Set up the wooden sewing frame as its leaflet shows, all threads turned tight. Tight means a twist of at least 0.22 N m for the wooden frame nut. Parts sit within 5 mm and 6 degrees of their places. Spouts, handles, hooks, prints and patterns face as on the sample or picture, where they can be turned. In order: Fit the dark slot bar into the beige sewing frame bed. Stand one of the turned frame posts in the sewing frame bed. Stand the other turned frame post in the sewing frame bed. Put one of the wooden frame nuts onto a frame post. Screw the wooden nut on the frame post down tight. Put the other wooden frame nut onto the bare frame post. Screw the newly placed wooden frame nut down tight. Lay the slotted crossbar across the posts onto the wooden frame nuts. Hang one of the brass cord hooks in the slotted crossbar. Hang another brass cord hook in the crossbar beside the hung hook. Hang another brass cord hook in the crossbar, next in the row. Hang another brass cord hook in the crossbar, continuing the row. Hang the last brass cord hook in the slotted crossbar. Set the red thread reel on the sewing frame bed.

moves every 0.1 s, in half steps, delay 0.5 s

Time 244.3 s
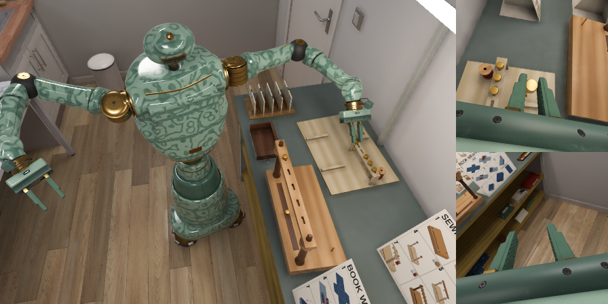C552 R363698361564553444434501425047e314667463 L617741445509567427401500488017e569695543

L417458451
L417458451501502502500
L417460451
L417460451500502500500
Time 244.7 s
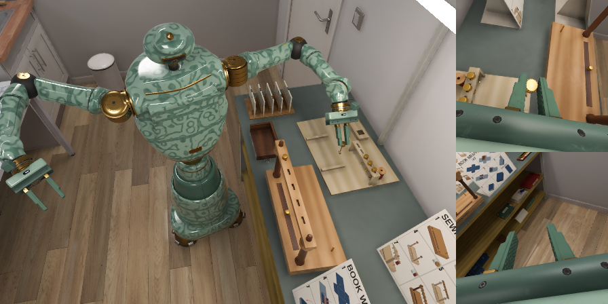C552 R363698361564553444434501425047e314667463 L596731433507567426400500490017e569693543

L417460451
L417460451500504500500
L415462452
Re500500500 L415464452e516478425
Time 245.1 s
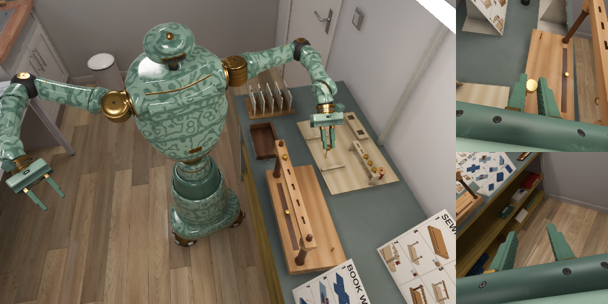C552 R363698361564553444434501425047e314667463 L580723424506568427400500491017e572692536

L422472453498502501500e510474425
L431480460
L451498474500502500500
L473510485500502500500
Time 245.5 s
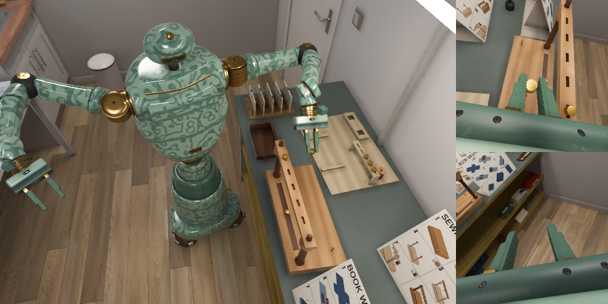C552 R363698361564553444434501425047e314667463 L561714413505568427400500493017e576690522

L489510494
hold
hold
L501506502
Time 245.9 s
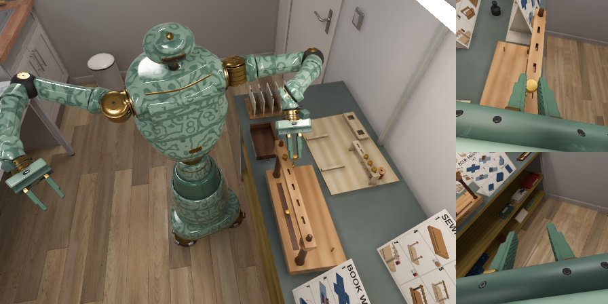C552 R363698361564553444434501425047e314667463 L546711404505568426400500494017e578686508

L501514502
L501516502
L501514502
L500512500
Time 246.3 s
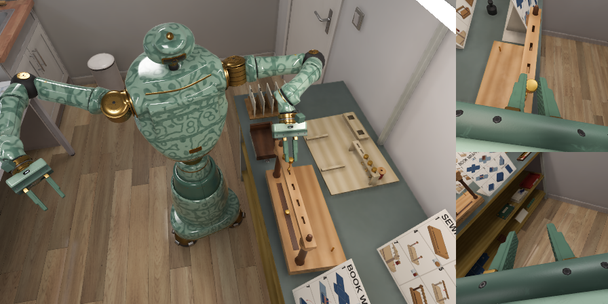C552 R363698361564553444434501425047e314667463 L545712403504567426400500494017e578686506

L500510500
L498506501502500499500
hold
hold
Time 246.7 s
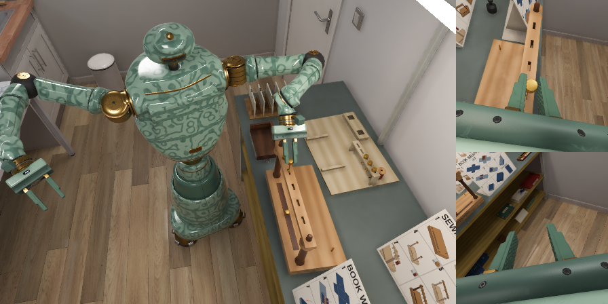C552 R363698361564553444434501425047e314667463 L545715404504567426400500494017e578687507

hold
L501514502500502500500
L500530500500504500500
L500540500
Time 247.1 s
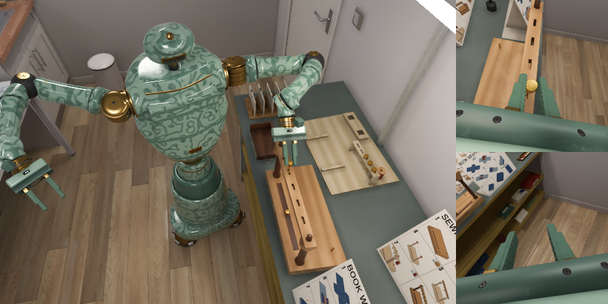C552 R363698361564553444434501425047e314667463 L545717404504568427400500494017e578688507

L503540501500502500500
L501534502
L500524500500502500513
L500512500
hold
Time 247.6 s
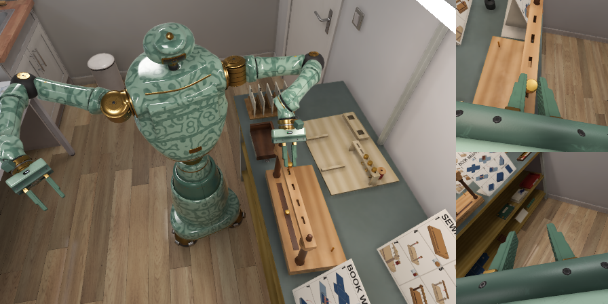C552 R363698361564553444434501425047e314667463 L545721403503568427400501496017e578690507

hold
hold
hold
hold
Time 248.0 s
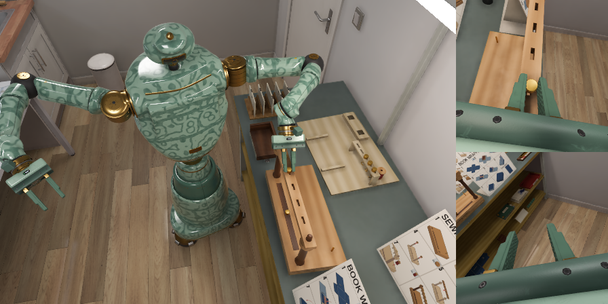C552 R363698361564553444434501425047e314667463 L545728403502568427400500498017e578691508

hold
L500480504
L502464510500498500500
L510462515500490500500
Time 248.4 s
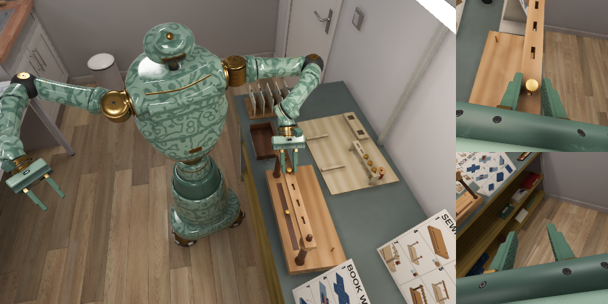C552 R363698361564553444434501425047e314667463 L545728403502568427400500497030e578691508

L522470519503480501500
L538488522505470502500
L552504525505466502500
L558514527505464502500
L560520528507464502500
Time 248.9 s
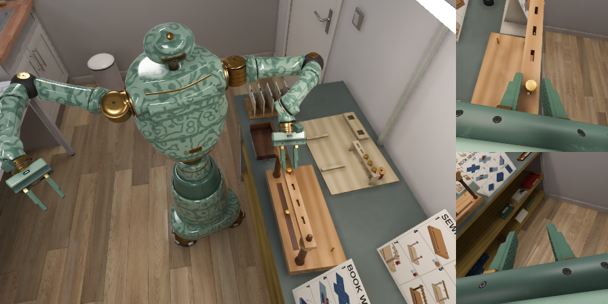C552 R363698361564553444434501425047e314667463 L547721406506568427400500492030e578690509

L560524528507464502500e500498511
L560526528506464504500e498494507
L560526528506462504500e499502509
L561524530506462504500
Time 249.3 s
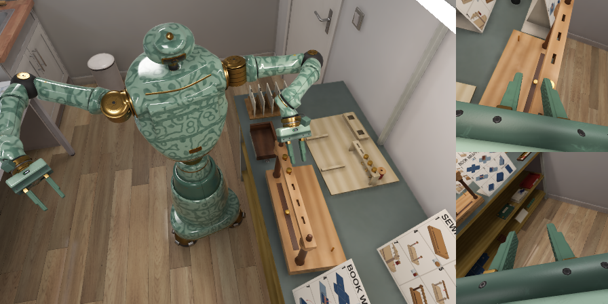C552 R363698361564553444434501425047e314667463 L558723411523572434406499467030e578690512

L561524530506464504500
L560524528506464504500
L558526529506464504500
L558526529504464505500
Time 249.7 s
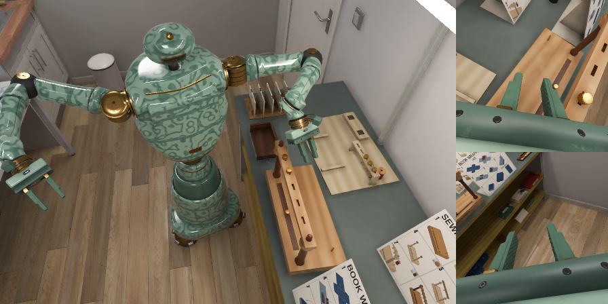C552 R363698361564553444434501425047e314667463 L572728417538575446419499442030e577690514

L559526531504464505500
L559526531504464505500
L556526530504464505500
L556524530504464505500
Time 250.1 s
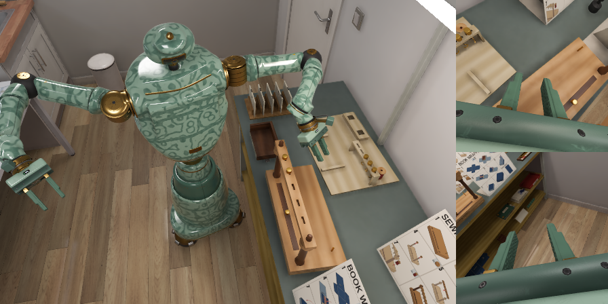C552 R363698361564553444434501425047e314667463 L584733423547579459435499424030e577691515

L556526530502464506500
L555526530502464506500
L555524530502464506500
L556524530500464504500
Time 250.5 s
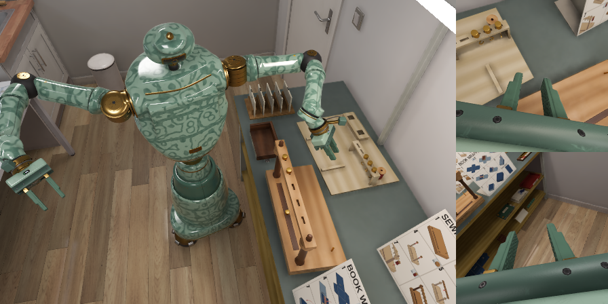C552 R363698361564553444434501425047e314667463 L597739429552582476459499409030e577692515

L554524528500464504500e501498487
L554526528500464506500
L554524528500464506500
L552526529500464506500
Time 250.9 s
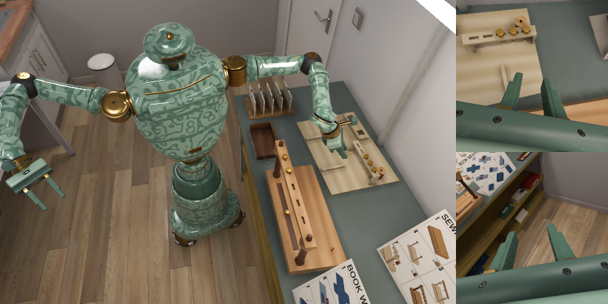C552 R363698361564553444434501425047e314667463 L611746437553585494489500401030e578693513

L553526527498464505500
L553526527498464505500
L551528527498464505500
L547530527498466505500
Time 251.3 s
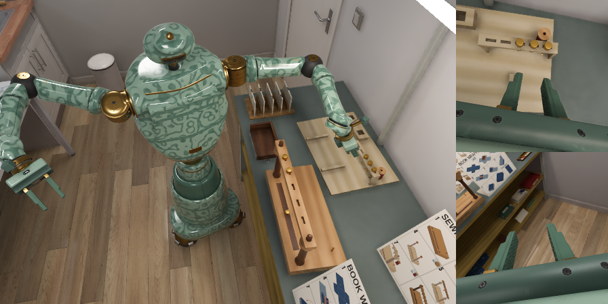C552 R363698361564553444434501425047e314667463 L623752443548587509517500401030e578693508

L541532523498468505500
L535534519498472505500
L522532513499480503500
L512524508500488500500
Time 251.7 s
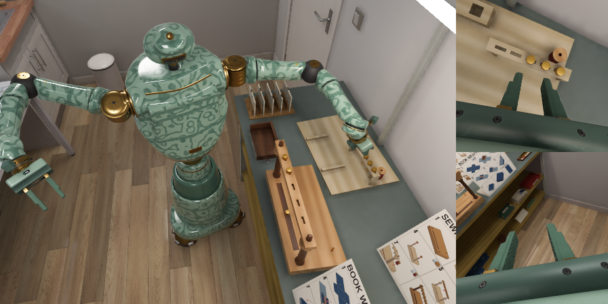C552 R363698361564553444434501425047e314667463 L633757448541589519541500409030e578696501

L506512504500494500500
hold
L500500500
hold
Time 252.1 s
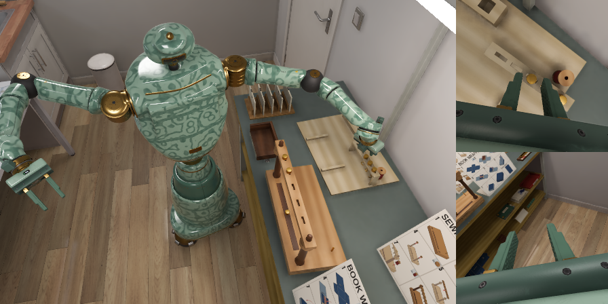C552 R363698361564553444434501425047e314667463 L641765452533591525559501419030e576700492

L500502500
L500512500499500498500
L500524500
L501528502
L501524502
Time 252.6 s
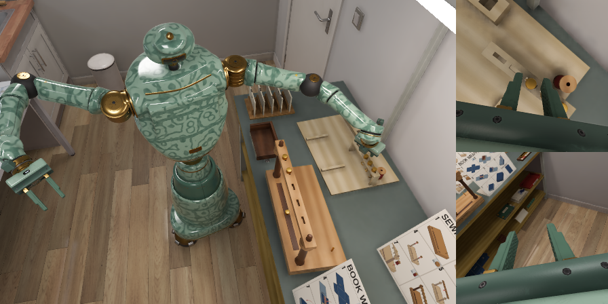C552 R363698361564553444434501425047e314667463 L642767453532591526561501421030e576701490

L501512502
hold
hold
L500500500500500500479
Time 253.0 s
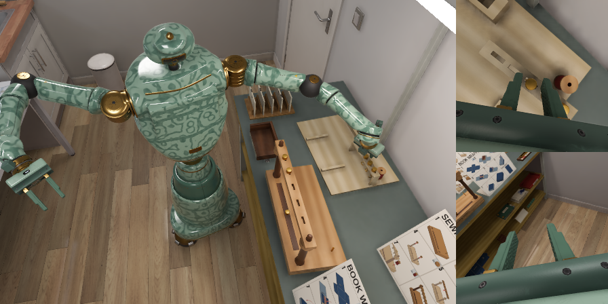C552 R363698361564553444434501425047e314667463 L642771453533591526561501421030e575703489

hold
hold
hold
hold
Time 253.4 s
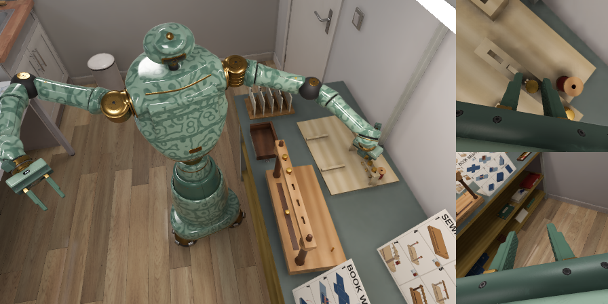C552 R363698361564553444434501425047e314667463 L642773453533591526561501421030e575704489

hold
L500486500
L502476499500504500500
L502480499500512500500
L500488500500518500500
L500492500500520500500
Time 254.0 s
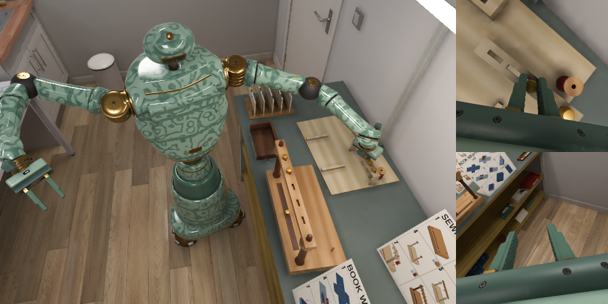C552 R363698361564553444434501425047e314667463 L642773453533591526561501421017e575704489

L501494497498520501500
L502496499498516501500
L500498500500512500500
hold
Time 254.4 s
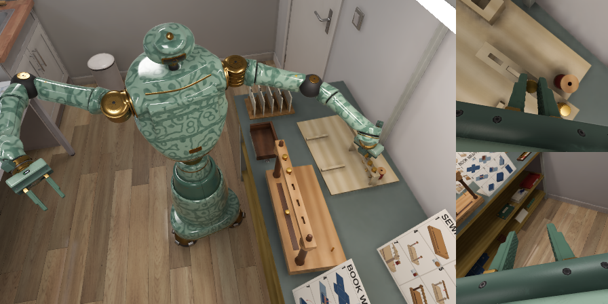C552 R363698361564553444434501425047e314667463 L642769453535591523553501415017e576702492

hold
L500482500
L500466500
L498458501
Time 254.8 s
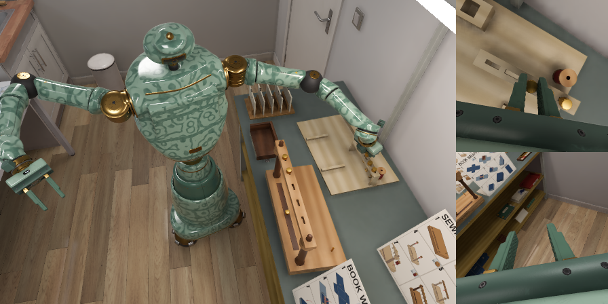C552 R363698361564553444434501425047e314667463 L642769452537591518543500410017e577701496

L498456501
L498456501500506500500
L496460495500514500500
L487462488500524500500
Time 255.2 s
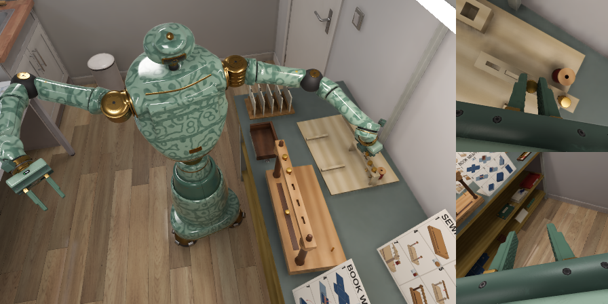C552 R363698361564553444434501425047e314667463 L642765452537591518543500410017e577700497

L476466482500532500500
L470472477500536500500
L466476473500536500500
L463478471500536500500
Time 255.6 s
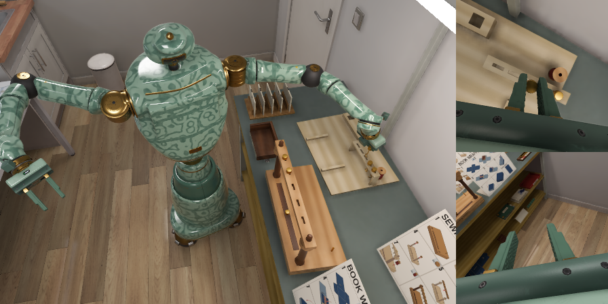C552 R363698361564553444434501425047e314667463 L642756452538591516538500408017e578696500

L463478471500536500500
L463478471501538502500
L461480472501538502500
L461480470498536501500
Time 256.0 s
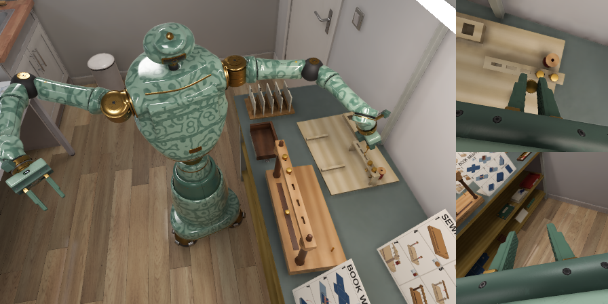C552 R363698361564553444434501425047e314667463 L636749447542591506513500401017e578694507

L461480470498536501500
L461480470500536500500
L461480470500538500500
L459480471500538500500
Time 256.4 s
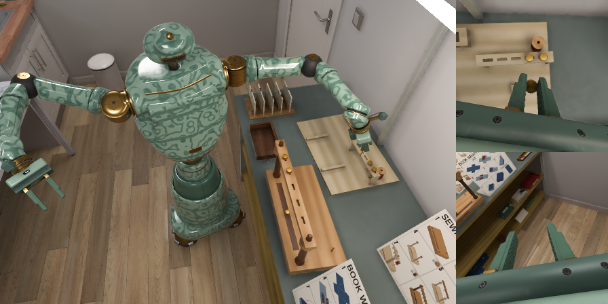C552 R363698361564553444434501425047e314667463 L627745440541591494484501401017e578693511

L459482471500536500500
L459482473500536500500
L459480471501538502500e501488502
L459480471501538502500
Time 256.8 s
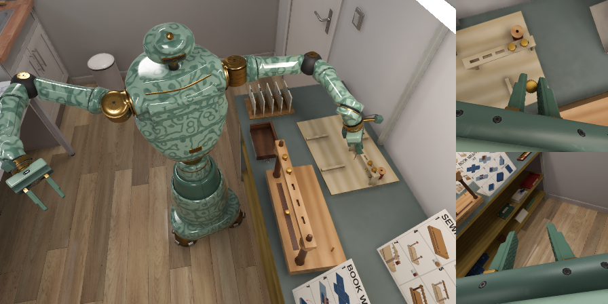C552 R363698361564553444434501425047e314667463 L618740434538591482457500410017e578692513

L459480471500536500500
L457480472498536501500
L457480472498536501500
L459480473500536500500
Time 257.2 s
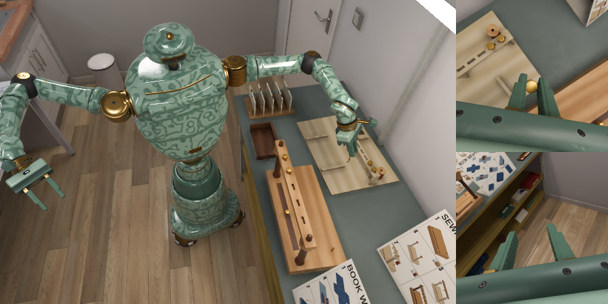C552 R363698361564553444434501425047e314667463 L608735426530591471430500428017e577690513

L458480474500538500500
L458480474500538500500
L458480474500536500500
L458480474501536502500
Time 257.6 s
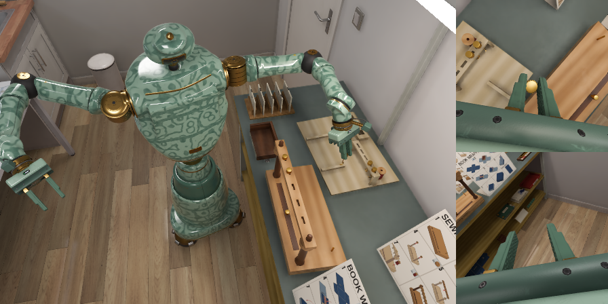C552 R363698361564553444434501425047e314667463 L599731420521591464413500450017e578689512

L458480474501538502500
L458480474500538500500
L456480474498536501500
L456480476498536501500
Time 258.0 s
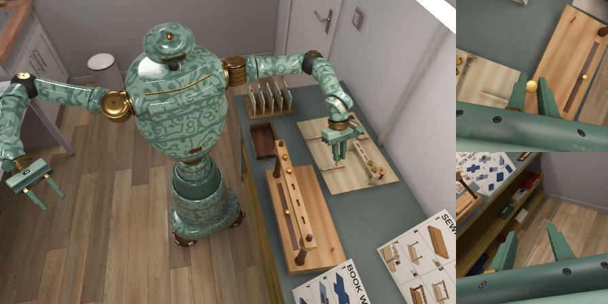C552 R363698361564553444434501425047e314667463 L589727414510591460403500477017e578688508

L458480475500536500500
L458480475500536500500
L456480476500538500500
L456480476500538500500
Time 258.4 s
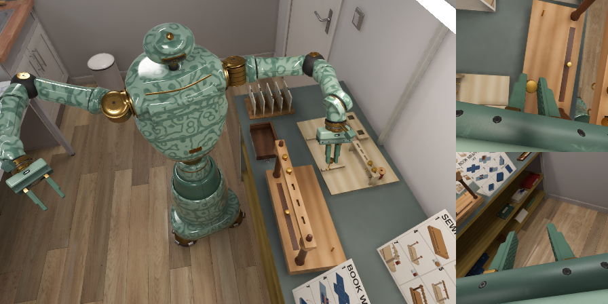C552 R363698361564553444434501425047e314667463 L581723409499591458400500502017e578687503

L456480476500536500500
L459480477500536500500
L459480477500536500500
Re500500500 L459480477498536501500e487480462
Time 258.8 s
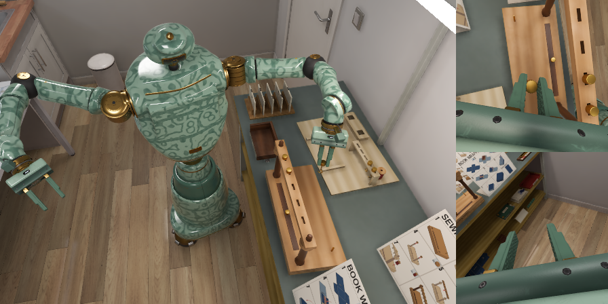C552 R363698361564553444434501425047e314667463 L571719403487591460405500531017e577685496

L459480477498538501500
L459480477500538500500
L460484479500536500500
L460486479500536500500
